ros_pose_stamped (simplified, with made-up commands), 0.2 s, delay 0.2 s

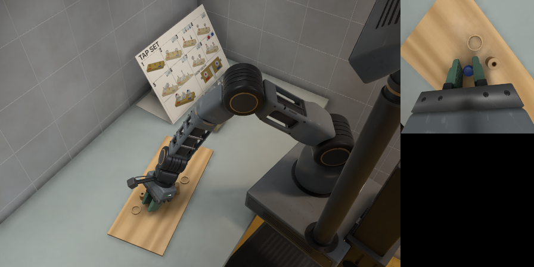R 402 390 873, 9 49 -86, 98 -17 1, 23. Base. Camera -149 724 1938, 46 -47 -76, -71 -70 0
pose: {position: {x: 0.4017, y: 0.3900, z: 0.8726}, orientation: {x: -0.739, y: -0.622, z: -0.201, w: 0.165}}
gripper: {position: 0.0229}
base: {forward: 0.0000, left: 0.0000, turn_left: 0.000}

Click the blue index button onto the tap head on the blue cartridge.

pose: {position: {x: 0.4021, y: 0.3898, z: 0.8850}, orientation: {x: -0.739, y: -0.621, z: -0.201, w: 0.166}}
gripper: {position: 0.0002}
